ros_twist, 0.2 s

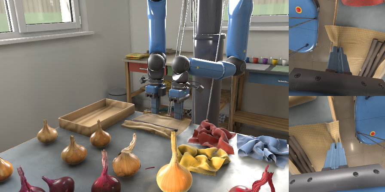R 377 -32 26, 7 1 -100, -100 -1 -7, 2. L 377 89 27, 7 0 -100, 100 2 7, 2. Base. Camera 1262 589 452, -75 -58 -31, -60 80 -3

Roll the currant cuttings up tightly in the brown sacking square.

right_twist: {linear: {x: -0.035, y: 0.001, z: 0.004}, angular: {x: 0.00, y: -0.07, z: 0.00}}
right_gripper: {position: 0.003}
left_twist: {linear: {x: -0.035, y: 0.001, z: 0.004}, angular: {x: 0.01, y: -0.07, z: 0.00}}
left_gripper: {position: 0.003}
cmd_vel: {linear: {x: 0.000, y: 0.000}, angular: {z: 0.00}}
